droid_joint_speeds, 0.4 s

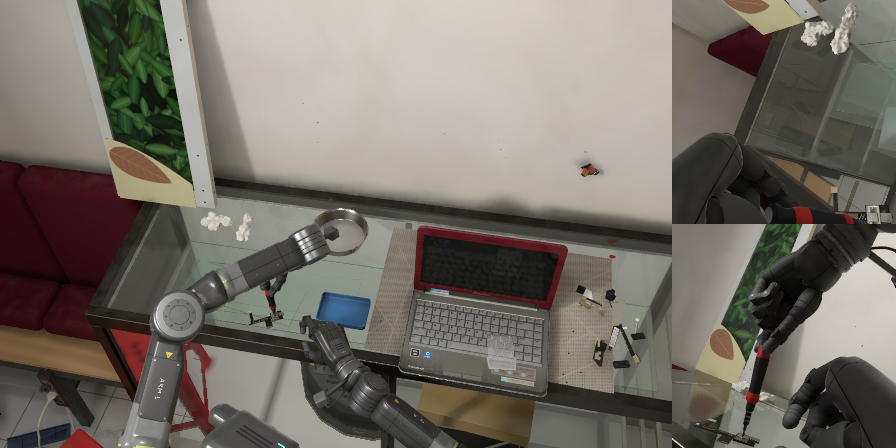R joints 46 31 -61 110 2 -22 72, 498 61 46, 38 72 -57, 62 26 74, 6, tips 17 32 106, 18 62 107, 7 44 75, -10 40 66, -21 39 60. L joints 113 5 -115 55 88 -110 95, 560 152 126, -27 16 -95, -48 -88 -1, 2, tips 15 -34 124, 16 -59 125, 6 -45 63, -10 -43 56, -22 -41 51. Torso joints 372. Camera -336 -265 1422, 64 18 -75, 21 -98 -5

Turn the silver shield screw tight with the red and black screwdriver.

[0.00, 0.00, 0.00, 0.00, 0.00, 0.00, 0.00, 0.94, 0.000, 0.000, 0.000, 0.000, 0.000, 0.000, 0.000, 0.000, 0.000, 0.000, 0.000, 0.000, 0.000, 0.000, 0.000, -0.01, 0.01, 0.00, 0.03, 0.00, 0.01, 0.02, 1.00, -0.001, 0.014, 0.005, -0.001, -0.015, 0.004, 0.000, 0.000, 0.003, 0.000, 0.002, 0.003, 0.002, 0.000, 0.003, 0.000]
